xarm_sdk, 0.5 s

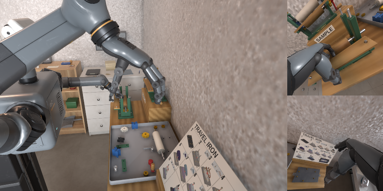R 412 -331 589, 0 0 -100, 91 -42 0, 96, tips 17 -13 122, 29 106 123, 6 107 125, -18 107 121. L 417 581 88, 0 -1 -100, -100 5 -1, 28, tips 17 -16 108, 27 -77 109, 6 -44 69, -13 -41 61. Base. Camera 340 -730 775, 20 88 -44, 97 -22 1
right.set_servo_cartesian([412.4, -330.8, 589.1, -179.8, -0.1, 65.0])
right.set_gripper_position(850)
right.move_thumb(16.8, -12.7, 121.9)
right.move_index(29.1, 106.0, 123.5)
right.move_middle(5.6, 107.0, 124.6)
right.move_ring(-18.0, 106.8, 121.1)
left.set_servo_cartesian([417.4, 581.1, 88.5, -179.7, -0.7, -92.7])
left.set_gripper_position(251)
left.move_thumb(16.8, -15.6, 107.6)
left.move_index(26.8, -77.3, 108.9)
left.move_middle(5.6, -43.6, 69.2)
left.move_ring(-13.3, -41.0, 61.3)
base.move(0.0, 0.0, 0.0)

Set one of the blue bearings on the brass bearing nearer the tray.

right.set_servo_cartesian([412.5, -330.7, 589.1, -179.8, -0.1, 65.0])
left.set_servo_cartesian([416.7, 581.6, 110.8, -179.7, -0.7, -92.7])
left.set_gripper_position(252)
left.move_thumb(16.9, -15.1, 107.3)
left.move_index(26.6, -77.1, 108.9)
left.move_middle(5.6, -43.4, 74.7)
left.move_ring(-13.3, -40.0, 65.4)
